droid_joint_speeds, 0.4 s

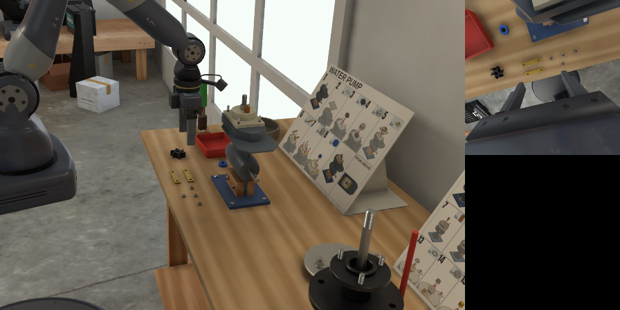R joints 10 33 98 0 49 2, 459 -71 148, -1 0 -100, -21 -98 0, 76. Torso joints 501. Base. Camera -101 -1210 700, 47 77 -43, 86 -51 4

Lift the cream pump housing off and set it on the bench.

[0.23, -0.01, -0.79, 0.00, 0.80, -0.23, 0.31, 0.000, 0.000, 0.000, 0.000]
